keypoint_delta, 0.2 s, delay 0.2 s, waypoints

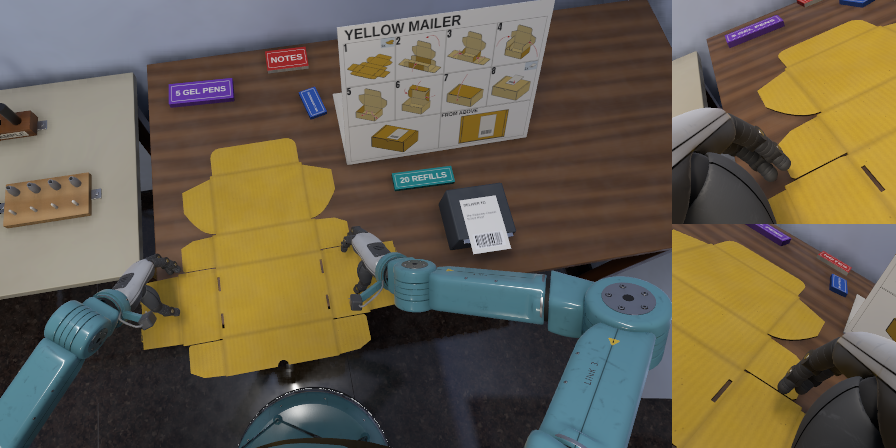R 43 911 235, -26 96 -11, -22 6 97, 80, tips 15 3 124, 21 91 126, 4 105 126. L -307 907 189, 39 92 -3, 18 -11 -98, 72, tips 15 -3 124, 21 -90 126, 4 -91 126. Base. Camera 1736, 1 94 34, 100 -1 0

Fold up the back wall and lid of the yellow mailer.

R472491463543518542509498506t500504500i500497500m500487500 L461513528558459517558469491t500494500i500504500m500506499 B500500500
